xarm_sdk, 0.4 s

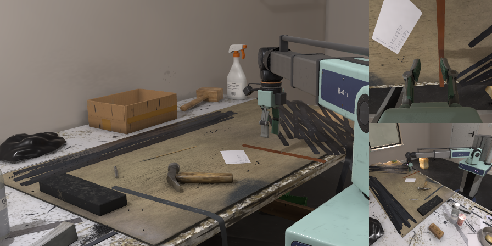R 662 -565 76, 0 1 -100, -6 -100 -1, 44. Camera -165 758 493, 65 -72 -24, -75 -66 -3
arm.set_servo_cartesian([662.4, -565.3, 76.0, -179.6, -0.2, -3.5])
arm.set_gripper_position(391)

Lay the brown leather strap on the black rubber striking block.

arm.set_servo_cartesian([641.7, -596.1, 25.1, -179.9, 0.2, 0.0])
